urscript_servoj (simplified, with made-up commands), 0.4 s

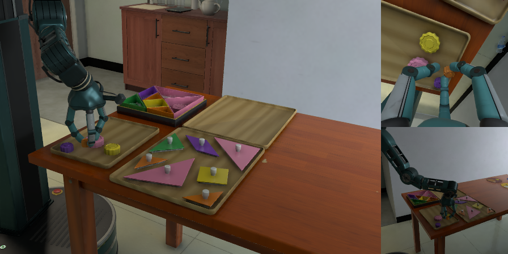R joints 56 26 60 35 -106 63, 358 -299 58, 0 0 -100, -42 -91 0, 25, tips 0 -20 152, 18 11 152, -19 11 152. Torso joints 750. Base. Camera 828 -1194 530, -19 90 -40, 97 23 4
servoj([0.9704, 0.4542, 1.0469, 0.6078, -1.8494, 1.0980])
rq_move(212)
set_thumb([0.000, -0.020, 0.152])
set_index([0.018, 0.011, 0.152])
set_middle([-0.019, 0.011, 0.152])
set_torso([0.750])
set_base([0.000, 0.000, 0.0000])

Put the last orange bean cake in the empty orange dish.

servoj([0.8835, 0.3818, 1.2055, 0.6207, -1.9256, 1.1399])
set_index([0.018, 0.011, 0.153])
set_middle([-0.018, 0.010, 0.152])
set_base([0.000, 0.000, -0.0002])
